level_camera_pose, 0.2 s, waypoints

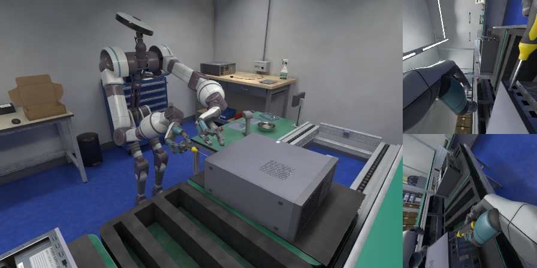R -78 480 940, 70 11 -70, -64 53 -56, 14, tips 21 40 153, 34 73 154, 9 75 154. L 52 387 782, 38 48 -79, 76 32 56, 24, tips 21 -27 153, 22 -89 155, 9 -54 93. Base. Camera 1496, 0 41 91, 100 1 0
R480620485570511430436553444014t500500500i500500500m500500500 L513597445538548421576532556024t500500500i500500500m500500500 B500500500

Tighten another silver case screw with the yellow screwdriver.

R480620484572510432449574457001t503519494i497489496m500491497
